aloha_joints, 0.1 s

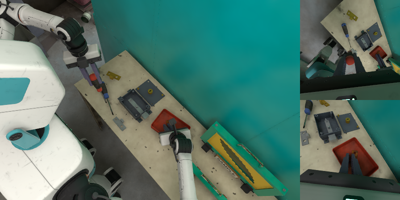R joints 52 65 -71 110 -101 47 -16, 479 -197 32, 32 48 -82, 83 -56 0, 10. L joints 102 51 -81 123 -68 87 132, 347 125 243, -2 -26 -97, 84 -53 12, 28. Torso joints 340. Base. Camera 158 -332 1049, 33 26 -91, 69 -72 4
[1.780, 0.886, -1.415, 2.149, -1.193, 1.515, 2.298, 0.22, 0.909, 1.128, -1.232, 1.925, -1.761, 0.823, -0.271, 0.08, 0.340, 0.000, 0.000, 0.000]

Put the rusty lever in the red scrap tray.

[1.780, 0.886, -1.415, 2.149, -1.192, 1.515, 2.297, 0.00, 0.902, 1.122, -1.235, 1.919, -1.769, 0.816, -0.270, 0.16, 0.340, 0.000, 0.000, 0.000]
